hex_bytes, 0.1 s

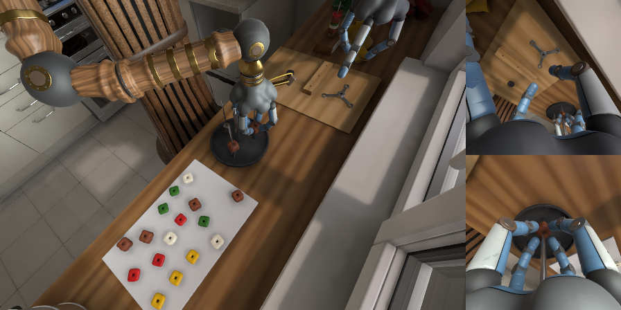R 9 552 443, 0 100 0, -52 0 -85, 34, tips 0 -27 178, 28 0 178, 0 27 178, -26 0 178. L 345 440 609, 0 100 0, 80 0 -60, 40, tips 0 29 179, 146 0 157, 0 -31 179, -142 0 161. Camera 637, -10 86 51, 99 11 0

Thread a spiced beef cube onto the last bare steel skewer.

80B7FD6F9800800800CBA80080080080080080080080E8007F38007FF800800800800800800D988007D77E77C580082180084C7E682080081D
